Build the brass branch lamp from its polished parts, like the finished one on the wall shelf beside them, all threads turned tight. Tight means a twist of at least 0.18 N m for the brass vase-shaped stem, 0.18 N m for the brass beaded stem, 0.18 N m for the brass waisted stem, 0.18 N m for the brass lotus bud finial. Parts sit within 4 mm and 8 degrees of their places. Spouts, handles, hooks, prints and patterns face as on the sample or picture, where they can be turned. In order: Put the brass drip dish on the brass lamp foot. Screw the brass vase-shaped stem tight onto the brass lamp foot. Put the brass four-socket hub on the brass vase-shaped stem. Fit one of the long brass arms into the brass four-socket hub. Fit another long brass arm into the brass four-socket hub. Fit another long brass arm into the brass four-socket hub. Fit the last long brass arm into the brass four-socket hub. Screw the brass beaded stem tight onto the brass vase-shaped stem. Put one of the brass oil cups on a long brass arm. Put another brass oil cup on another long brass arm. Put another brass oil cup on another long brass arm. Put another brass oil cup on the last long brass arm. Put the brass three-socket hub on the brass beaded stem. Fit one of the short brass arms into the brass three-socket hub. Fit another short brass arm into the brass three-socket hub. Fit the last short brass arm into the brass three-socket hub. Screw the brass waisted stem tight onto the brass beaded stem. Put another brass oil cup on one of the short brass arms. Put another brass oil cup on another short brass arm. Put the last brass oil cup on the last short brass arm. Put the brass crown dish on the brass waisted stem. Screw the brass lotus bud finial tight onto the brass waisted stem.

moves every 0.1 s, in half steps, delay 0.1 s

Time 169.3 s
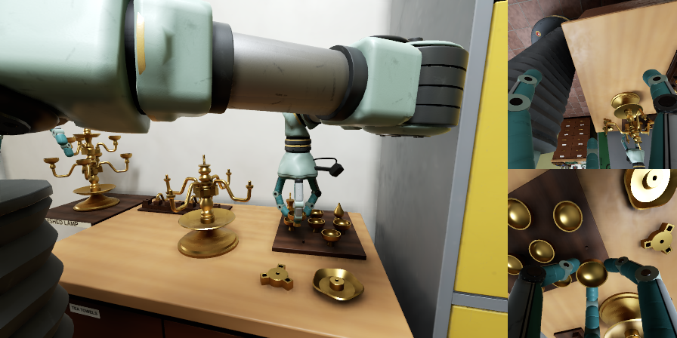C511 R528552387499600501409500459037t500472646i523513646m478512646e546493317 L384514387528595487493516599142t500582647i571459647m429459647e308486370

R394352489500504503500
R399362487500506503500
R404378488500504503500
R424412488500504503500
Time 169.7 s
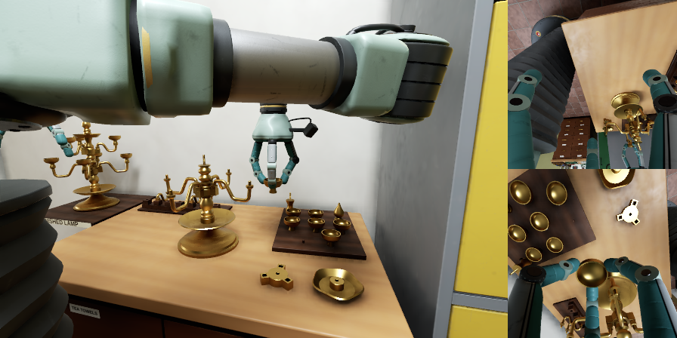C511 R513531385498600501408499461037t500472646i523513646m478513646e545489323 L384514387528595487493516599142t500582647i571459647m429459647e308486370

R444446492
R466476493
R482494495
hold
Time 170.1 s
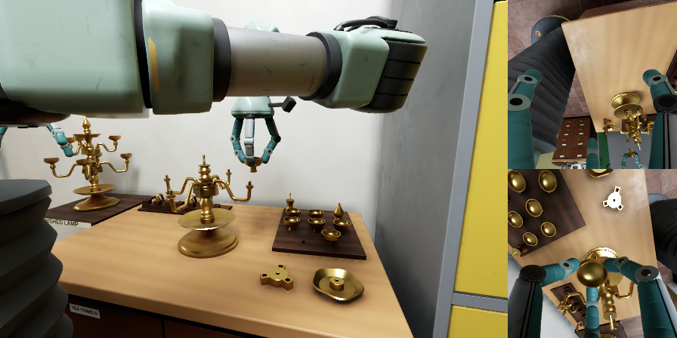C511 R503520384497600502407498463037t500472646i523513646m478513646e542485329 L384514387528595487493516599142t500582647i571459647m429459647e308486370

R494500497
hold
hold
hold
hold
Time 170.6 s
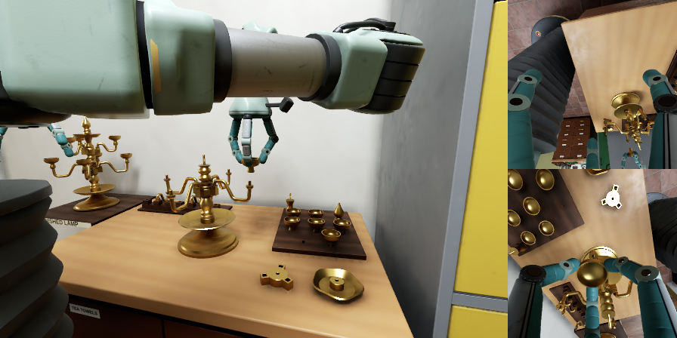C511 R502520384497600501407498463037t500472646i523513646m478513646e542486329 L384514387528595487493515599142t500582647i571459647m429459647e308486370

R497500497
R497504497
R496512496503500500500
R495516494
R495518494
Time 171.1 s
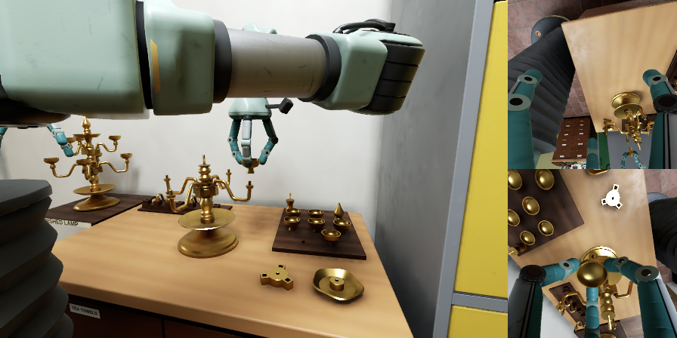C511 R502521384497600502407498463037t500472646i523513646m478513646e542486329 L384514387528595487493515599142t500582647i571459647m429459647e308486370

R494514497
R494512497
R496512498
R497514497
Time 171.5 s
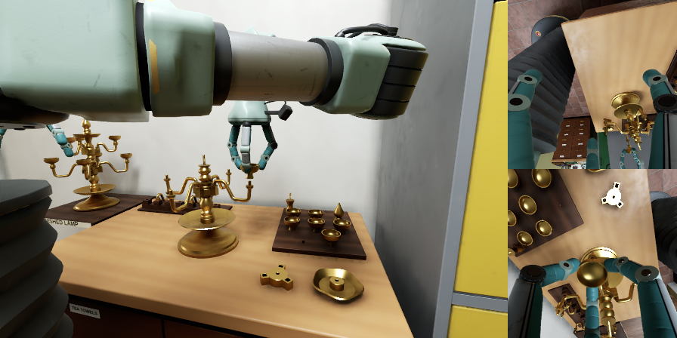C511 R501524384497600502407498463037t500472646i523513646m478513646e542488328 L384514387528595487493515599142t500582647i571459647m429459647e308486370

R497516497
R497516497
R497514497
Ri486490493
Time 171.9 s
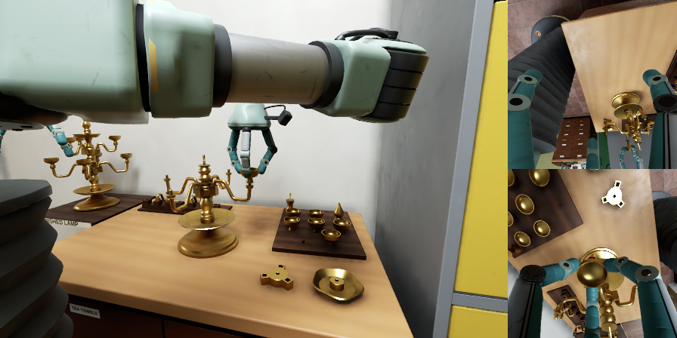C511 R501527384497600503407498463037t500472646i523513646m478513646e543489328 L384514387528595487493516599142t500582647i571459647m429459647e308486370

R497504497
hold
hold
hold
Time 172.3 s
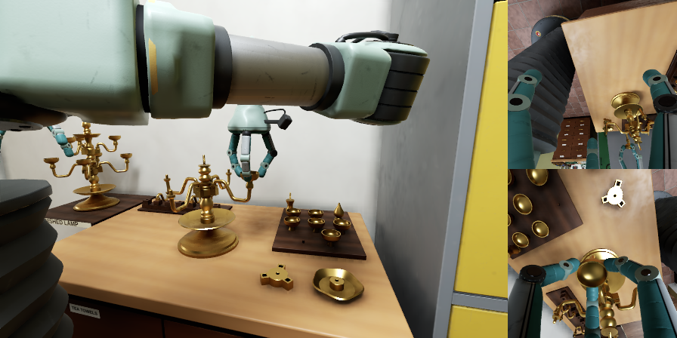C511 R501528384497600502407498463037t500472646i523512646m478513646e543489328 L384514387528595487493515599142t500582647i571459647m429459647e308486370

hold
hold
Rt500512496i484491493m514491494
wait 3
Rt500511496i486491494
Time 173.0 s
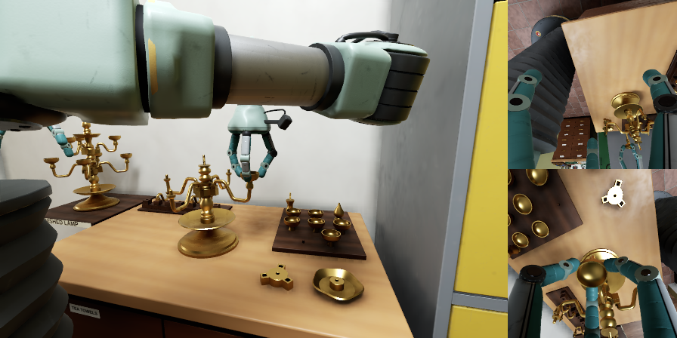C511 R501528384497600502407498463037t500472646i523513646m478512646e543490328 L384514387528595487493515599142t500582647i571459647m429459647e308486370

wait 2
Rt500506498i492495497m508495497
Rt500501500i499500500m501500500
Rt500499500i501501500m499501500
Rt500498500i502501500m498501500
R497494497t500497500i503502500m497502500
R499490499t500501500i499500500m500499500
R501474501t500496500i505503500m495503500
R508460506m495503500
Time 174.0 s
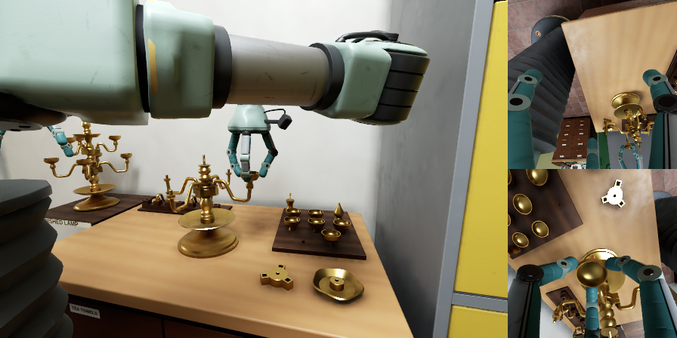C511 R501528384497600502407498463044t500469646i526515646m475514646e543489328 L384514387528595487493515599142t500582647i571459647m429459647e308486370

R526454519500498497500m495504500
R545462534500494497500
R567498552499492496500i501501500
R582540563497490497500
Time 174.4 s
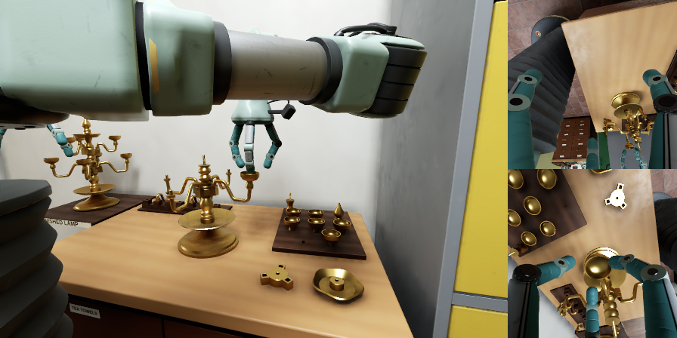C511 R504523386498600503407499462054t500465646i530517646m470517646e542487329 L384514387528595487493515599142t500582647i571459647m429459647e308486370

R586586567497490497500
R587620564500488497500
R580638560500490497500
R573644555500490497500
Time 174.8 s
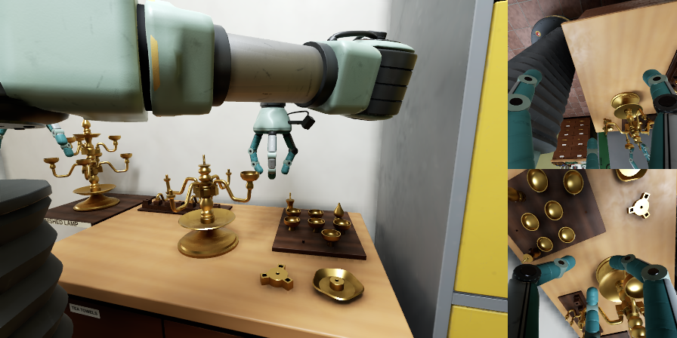C511 R517532396498600501410499457054t500465646i530518646m469518646e541489331 L384514387528595487493515599142t500582647i571459647m429459647e308486370

R560630545500492497500
R547608533
R529574520
R515544511503498497500
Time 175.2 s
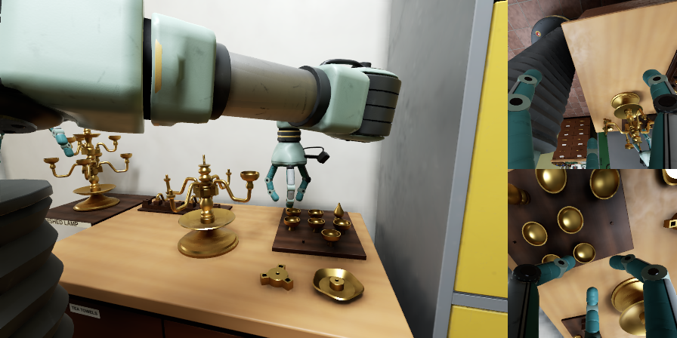C511 R527552404499600500412499453054t500465646i530518646m469518646e539496334 L384514387528595487493515599142t500582647i571459647m429459647e308486370

R506520503
hold
hold
hold
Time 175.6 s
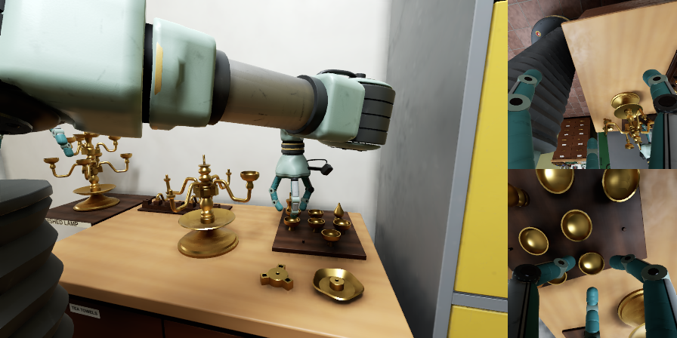C511 R529558406500600501412500453054t500465646i530518646m469518646e539499335 L384514387528595487493515599142t500582647i571459647m429459647e308486370

hold
R499502499
R499510499
R497524500499500499500
R497534500
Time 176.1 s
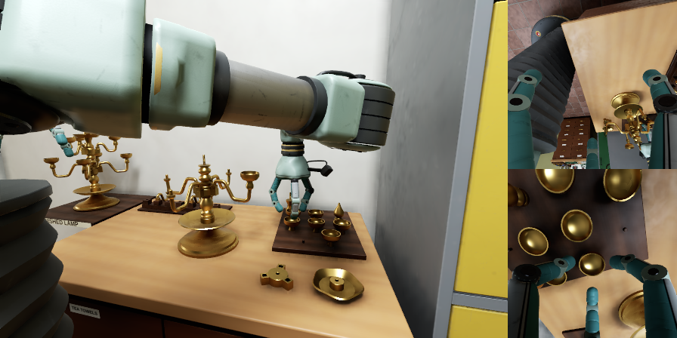C511 R529559406500600501412501452054t500465646i530518646m469518646e539499335 L384514387528595487493515599142t500582647i571459647m429459647e308486370

R497536500497500500500
R499532499t500504500i497498500m503498500
R499520499t500505500i496498500m504498500
Ri496498500m504498500
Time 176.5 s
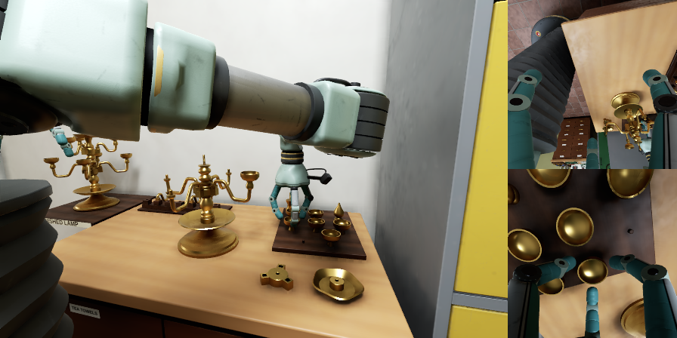C511 R529565406500600500412500452051t500467646i529517646m471517646e538502336 L384514387528595487493515599142t500582647i571459647m429459647e308486370

Rt500505500i496498500m504498500
Rt500504500i496498500m504498500
Rt500501500i499499500m501499500
Rt500506498i492495497m508495497
Rt500513495i484490493m516491493
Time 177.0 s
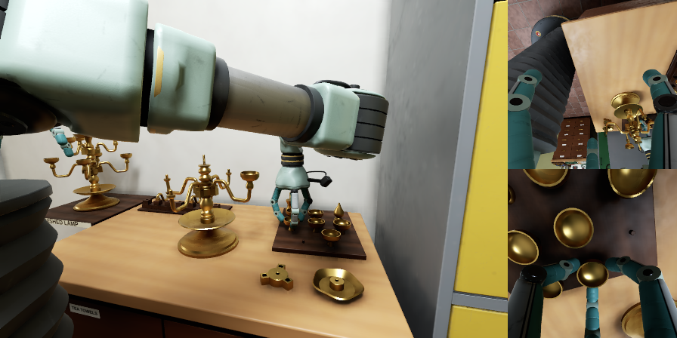C511 R529566406500600500412500452040t500472646i524514646m476514646e538502336 L384514387528595487493515599142t500582647i571459647m429459647e308486370

Rt500517493i479488490m520488490
R497492497t500515494i481489491m518490492
R497488497t500514495i483490492m516491493
R493472498t500513495i484490492
R489454502t500512496i485490493m515492494
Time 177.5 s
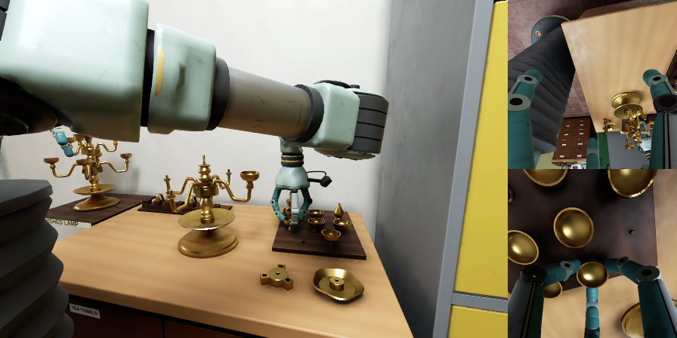C511 R529565406500600500412500452037t500474646i523514646m477513645e538502336 L384514387528595487493516599142t500582647i571459647m429459647e308486370

R470430509m514492494
R450408516500502500500t500511496i486491494
R422392528m513493495
R402384539499504501500i487492494
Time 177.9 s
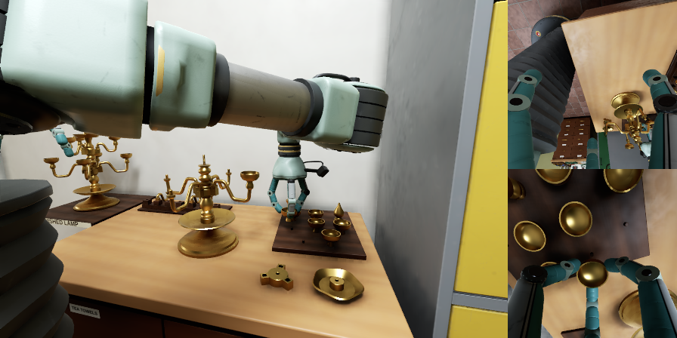C511 R526558407500600500412500453037t500473646i523514646m477513646e537499337 L384514387528595487493515599142t500582647i571459647m429459647e308486370

R386380545t500511496m512493495
R379380549497504500500t500510496i488492495
R376380549497504500500m512494495
R376382549497506500500
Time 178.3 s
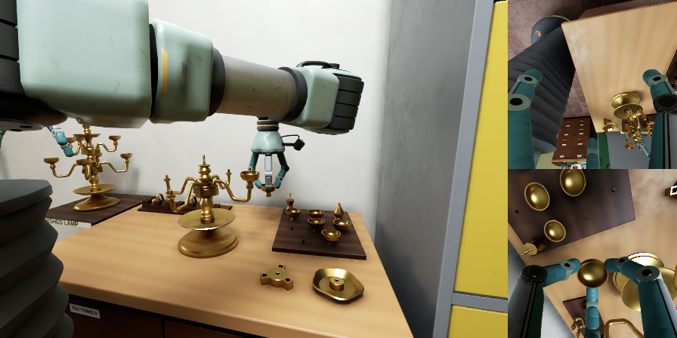C511 R512541414500600499411499454037t500473646i523514646m477513646e532492347 L384514387528595487493516599142t500582647i571459647m429459647e308486370

R381390545
R391402541499504501500
R411430530499504501500e430446559
R434458523e446460542
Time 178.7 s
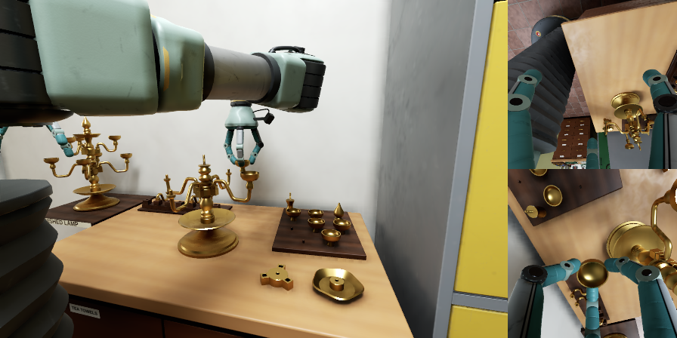C511 R494525421499600498410499456037t500473646i523514646m477513646e521483359 L384514387528595487493516599142t500582647i571459647m429459647e308486370

R460482513
R480494505
R492498500
hold
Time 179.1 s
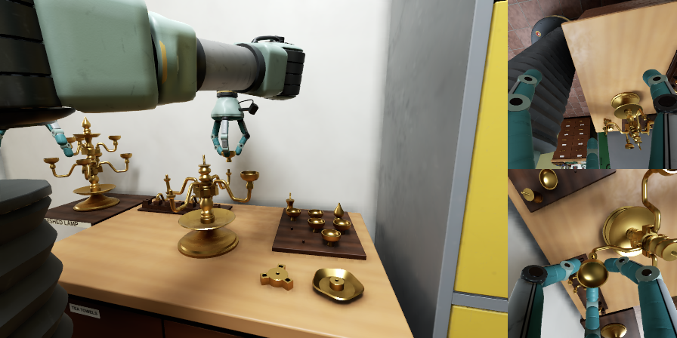C511 R486520425499600497409498458037t500473646i523514646m477513646e515478363 L384514387528595487493515599142t500582647i571459647m429459647e308486370

R497498497
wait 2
R497502497
R497506497
R499514496
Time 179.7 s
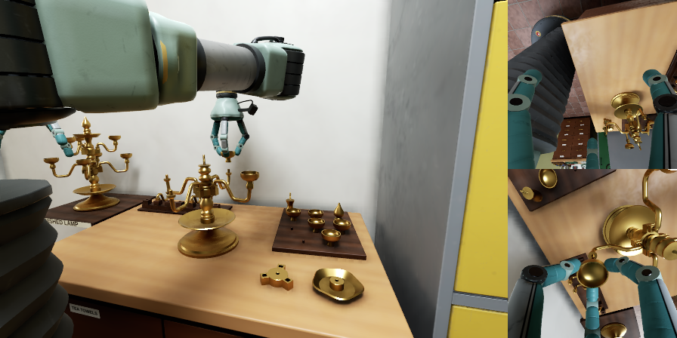C511 R485520425499600497409498458037t500473646i523514646m477513646e515478363 L384514387528595487493515599142t500582647i571459647m429459647e308486370

R499520496
R499522496
R499520496
R497520494
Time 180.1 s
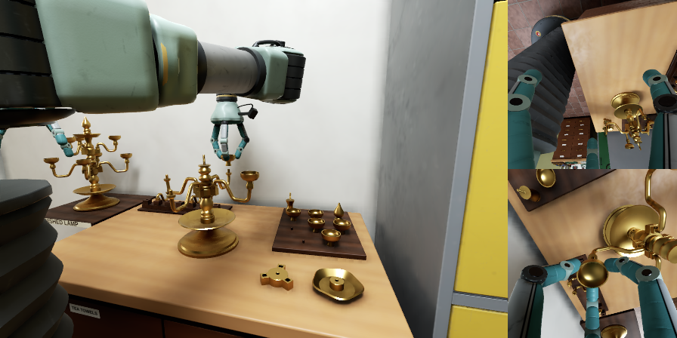C511 R485523425499600497409498458037t500473646i523514646m477513646e515480363 L384514387528595487493515599142t500582647i571459647m429459647e308486370

R497520494
R496518496
R497516497
hold
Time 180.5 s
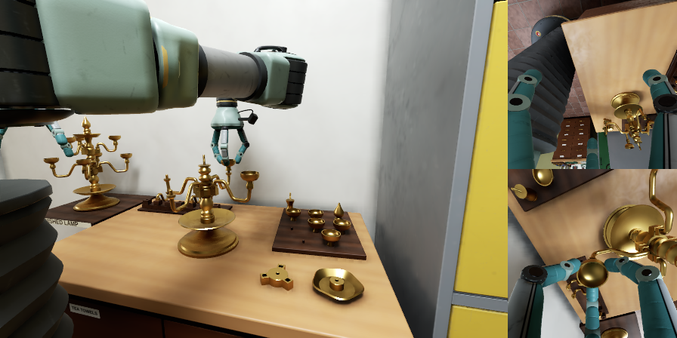C511 R485527424499600497409498458037t500473646i523514646m477513646e516482363 L384514387528595487493515599142t500582647i571459647m429459647e308486370

hold
Ri488491494m511493495
hold
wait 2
Rt500512496i487491494m512493495
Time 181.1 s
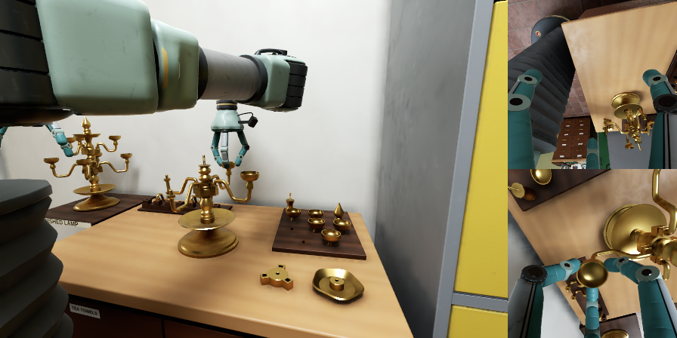C511 R485528424499600497409498458037t500473646i523513646m477513646e516483363 L384514387528595487493515599142t500582647i571459647m429459647e308486370

hold
Rt500506498i493495497m507496498
Rt500499500i500499500m501500500
R497498497499498499500t500498500i501501500m499501500
Rt500497500i502501500m498501500
R497496497t500497500i503502500m497502500
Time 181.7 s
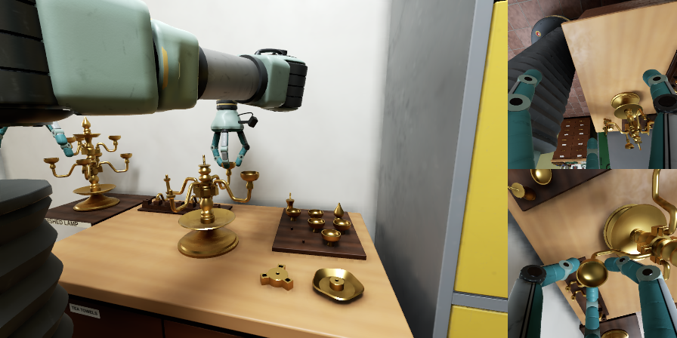C511 R485528424499600497410498457040t500471646i525514646m476513646e516483363 L384514387528595487493515599142t500582647i571459647m429459647e308486370

R500492497500502500500t500497500i503502500m496502500
R500482497t500496500i504502500m496503500
R504468496i503502500m496502500
R519458496
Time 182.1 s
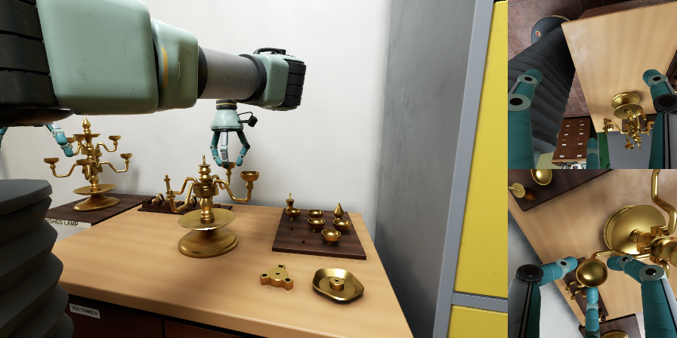C511 R485528424499600496410498457049t500467646i528516646m472516646e515482363 L384514387528595487493516599142t500582647i571459647m429459647e308486370

R541452495501500499500t500499500m498501500
R571468494t500499500i501501500
R601496494503498500500
R619534493503498500500
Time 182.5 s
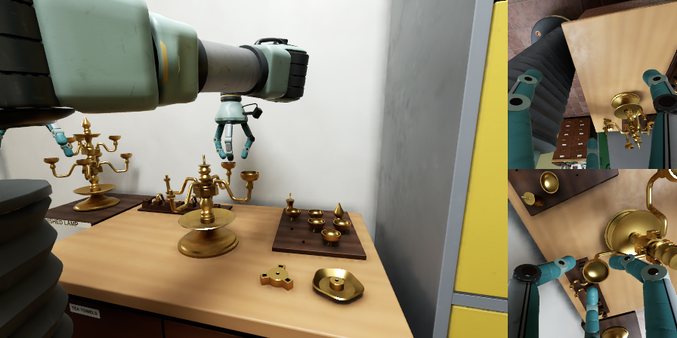C511 R490522424499600497409498458054t500465646i530517646m469517646e517478362 L384514387528595487493515599142t500582647i571459647m429459647e308486370

R628572494503498500500
R626598492
R623614492
R618618492503498497500
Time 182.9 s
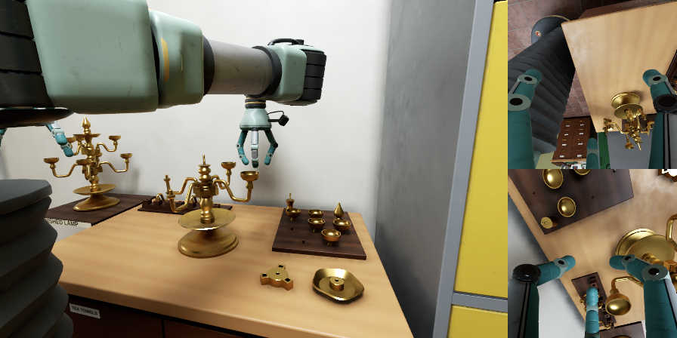C511 R508530424499600498410498457055t500465646i531518646m469517646e523482356 L384514387528595487493515599142t500582647i571459647m429459647e308486370

R612620492
R599610493
R580596492504500499500
R557572494
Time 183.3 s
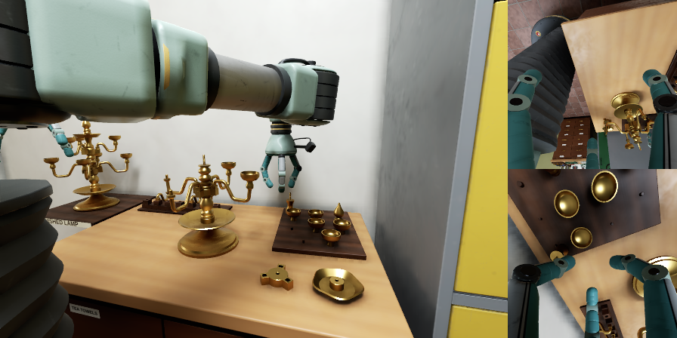C511 R526548423500600499410499456055t500465646i531518646m469517646e527491353 L384514387528595487493515599142t500582647i571459647m429459647e308486370

R533546494
R516524496
hold
hold
